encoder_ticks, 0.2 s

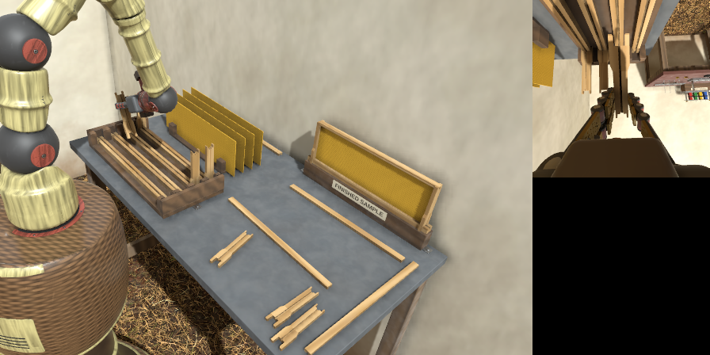R joints 25 9 34 117 91 62 23, 543 30 205, 53 73 -43, -80 59 1, 26. Torso joints 265. Base. Camera -699 -638 895, 81 11 -58, 19 -98 8
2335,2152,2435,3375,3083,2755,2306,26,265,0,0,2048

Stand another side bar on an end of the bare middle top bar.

2290,2257,2513,3295,3227,2939,2173,15,265,0,0,2048
